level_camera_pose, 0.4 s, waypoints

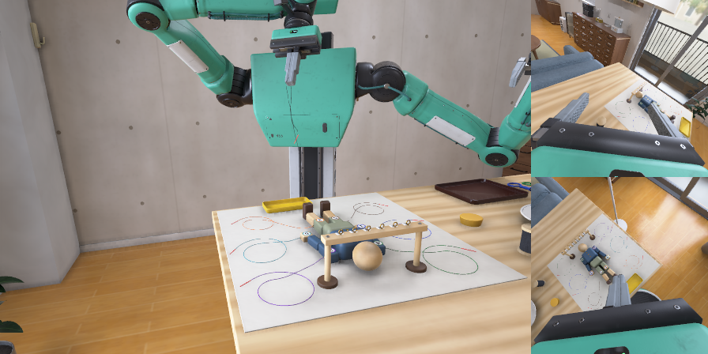R 58 -8 799, -18 87 -46, -92 1 39, 0. L 527 21 632, -65 40 -65, -74 -12 67, 110. Base. Camera 320, -1 27 96, 100 4 0
R515498450482587454408501539000 L632505408435540435426488567110 B500500500

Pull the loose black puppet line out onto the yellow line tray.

R505498456479587456410500543000
